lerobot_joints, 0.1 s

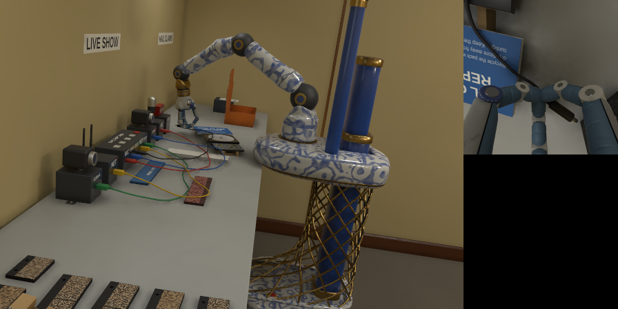R joints 20 53 -1 72 -5 65 -20, 549 -205 33, -20 -2 -98, 98 4 -20, 0, tips 0 -6 134, 7 4 134, -7 1 133. Torso joints 526. Base. Camera 202 1837 508, 6 -96 -27, -99 -10 12
{"j1.pos": 19.8, "j2.pos": 53.4, "j3.pos": -1.0, "j4.pos": 72.3, "j5.pos": -4.5, "j6.pos": 65.0, "j7.pos": -20.4, "grip.pos": 0, "thumb_x.pos": 0.0, "thumb_y.pos": -5.5, "thumb_z.pos": 133.6, "index_x.pos": 6.6, "index_y.pos": 3.6, "index_z.pos": 134.2, "middle_x.pos": -7.4, "middle_y.pos": 1.2, "middle_z.pos": 133.3, "t1.pos": 526.3, "forward.pos": 0.0, "left.pos": 0.0, "turn_left.pos": 0.0}

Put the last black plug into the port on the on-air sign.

{"j1.pos": 18.7, "j2.pos": 54.4, "j3.pos": -0.8, "j4.pos": 69.9, "j5.pos": -4.3, "j6.pos": 66.4, "j7.pos": -19.3, "grip.pos": 8, "thumb_x.pos": 0.0, "thumb_y.pos": 8.6, "thumb_z.pos": 121.4, "index_x.pos": -13.4, "index_y.pos": -8.3, "index_z.pos": 115.1, "middle_x.pos": 13.6, "middle_y.pos": -7.8, "middle_z.pos": 115.2, "t1.pos": 526.3, "forward.pos": 0.0, "left.pos": 0.2, "turn_left.pos": 0.0}
